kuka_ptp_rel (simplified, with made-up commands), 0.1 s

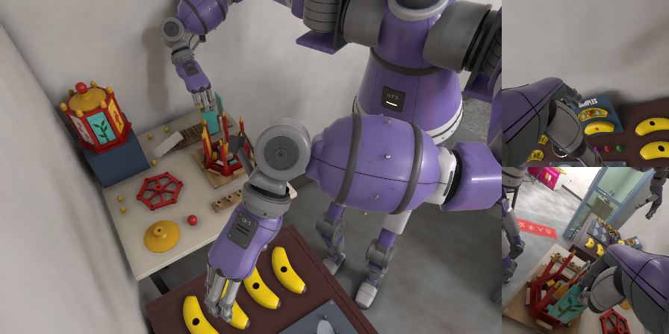R joints 115 118 -113 99 130 -74 -96, 216 -465 970, 5 12 -99, 41 90 13, 0, tips 15 41 123, 24 53 125, 6 53 125, -10 43 56. L joints 111 16 -84 81 -122 81 -115, 605 -7 1113, 0 0 -100, -100 0 0, 96, tips 15 12 123, 21 -106 124, 4 -106 125, -13 -107 122. Torso joints 487. Base. Camera 759 192 1632, -48 -46 -75, -61 79 -8

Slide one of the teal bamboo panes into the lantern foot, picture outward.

R: PTP_REL {A1 0.06, A2 -0.28, A3 -2.09, A4 -0.20, A5 0.17, A6 1.59, A7 -1.32}
